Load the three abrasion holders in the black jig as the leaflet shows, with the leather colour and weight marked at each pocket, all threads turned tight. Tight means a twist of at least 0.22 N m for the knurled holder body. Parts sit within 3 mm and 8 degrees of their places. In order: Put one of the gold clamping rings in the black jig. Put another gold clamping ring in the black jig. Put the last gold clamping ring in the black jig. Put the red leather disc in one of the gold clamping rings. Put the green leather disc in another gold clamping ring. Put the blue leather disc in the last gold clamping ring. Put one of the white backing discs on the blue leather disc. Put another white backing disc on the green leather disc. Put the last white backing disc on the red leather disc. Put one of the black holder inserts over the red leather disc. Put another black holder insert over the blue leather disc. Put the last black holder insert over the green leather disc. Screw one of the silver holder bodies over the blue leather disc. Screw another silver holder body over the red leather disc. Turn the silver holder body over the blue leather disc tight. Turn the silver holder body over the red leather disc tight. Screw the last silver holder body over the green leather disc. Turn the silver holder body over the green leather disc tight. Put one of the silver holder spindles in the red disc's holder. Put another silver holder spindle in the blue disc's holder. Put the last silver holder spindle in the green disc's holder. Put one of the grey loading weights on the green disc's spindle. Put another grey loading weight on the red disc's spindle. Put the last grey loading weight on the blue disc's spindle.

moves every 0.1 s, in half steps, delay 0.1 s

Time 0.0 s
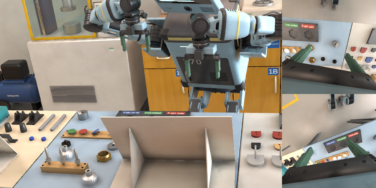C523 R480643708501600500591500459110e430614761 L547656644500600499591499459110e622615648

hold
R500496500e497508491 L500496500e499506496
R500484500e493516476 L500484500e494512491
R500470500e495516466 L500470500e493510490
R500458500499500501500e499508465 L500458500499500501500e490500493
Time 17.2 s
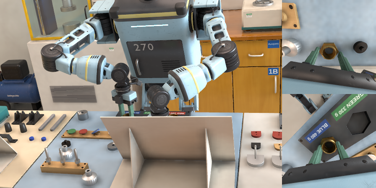C523 R462707670501600501576500434045e389631686 L499708601500600500590500456059e567633631

L500500500500500500460
L500500500500500500490
L500500500500500500490
L500500500500500500490
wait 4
R500500500500500500513 L499482507500498500500
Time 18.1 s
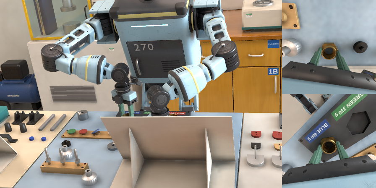C523 R462707670501600501576500434045e389631686 L499708601500600500590500456045e567633631

R500498500 L497464520500494500500
R500482500 L490460547500488500500
R494466497 L485468573500484500500
R473456490501504501500 L482478590500480500500
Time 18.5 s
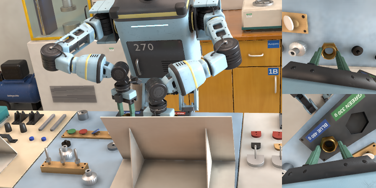C523 R462703670501600501576500434058e388629687 L497701611500600499593500463045e570630631

R451456481500510500500 L479486599500478500500e499492499
R432468471500514500500 L479492602501476499500
R421482465500516500496 L478494603503476500500
R417492464500518500500 L479496602503478500500
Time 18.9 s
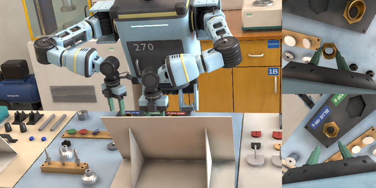C523 R448696664501600501569500427054e379623695 L493699633500600499598500480045e569630631

R414498461500518500500e466484545 L479494602501478501500
R413502462500518500500e470484541 L479494602500476500500
R413502462499518501497 L482494596500476500500
R414502464500518503500 L485496576503482500500
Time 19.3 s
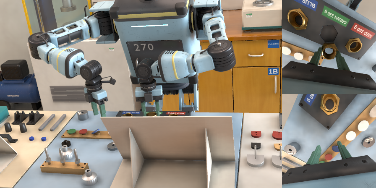C523 R429696656501600501558500419051e372621705 L489698655500600499600500498045e562633631

R420500464501518501500 L488496554501488501500
R435500471500514500500 L494498528
R455500480499510501500
R477500491 L500498500501500499500
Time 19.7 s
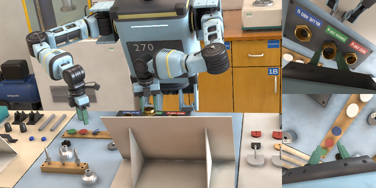C523 R414696650501600501549501413051e370620709 L487697662499600499600501503045e558634632

hold
R500500500500500500500
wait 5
L500500500
R503502500
hold
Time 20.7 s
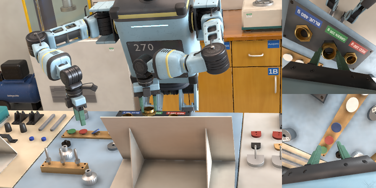C523 R414696649500600501548501413051e370620709 L487697662500600500600500503045e558634632

R500500500
hold
hold
R500514500 L500516500500498500500
R500528500 L501530501
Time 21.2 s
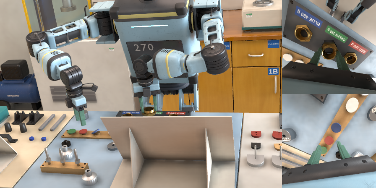C523 R414697649500600501548501413051e370621709 L487699662500600500600500504045e558635632

R500540500 L503532500
R500540500 L500526500
R499536501 L500522500
R499528501 L500518500
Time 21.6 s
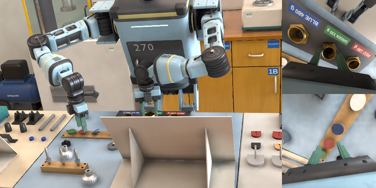C523 R414706650500600501549501413051e371625708 L487705662500600500600500504045e558638633

R500516500
hold
hold
R500500500500500500482
hold
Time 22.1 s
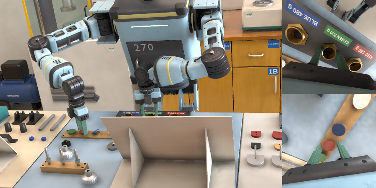C523 R414708650500600501549501413051e371626708 L487706662500600500600500504045e558639633

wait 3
L501502499
hold
hold
R500480500 L501502499499500499513
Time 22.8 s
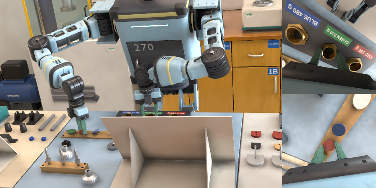C523 R414708650500600501549501413037e371626708 L487706662500600500600500504045e558639633

R504458501e496476504 L501500499
R524444502e499470496 L500482500
R545442503 L503464497
R568456506 L520452483500502500500
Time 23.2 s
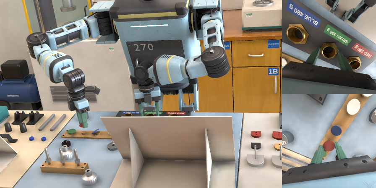C523 R419697650500600501548501413037e371621707 L488702662500600499600500504058e558637633

R586474505 L537446464500506500500
R597492508 L554458450500510500500
R600500508 L563470441500512500500e579462498
R602504507 L566480439500514500500
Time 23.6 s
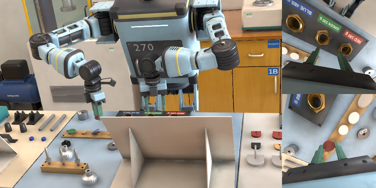C523 R439694651500600501548501413037e378621696 L498693652500600499600500497058e572629631

R602504507 L569484436500514500500
R602506510e562508440 L570488434500514500500
R602504510 L572486433500514500500
R602504510 L572488433500512500500
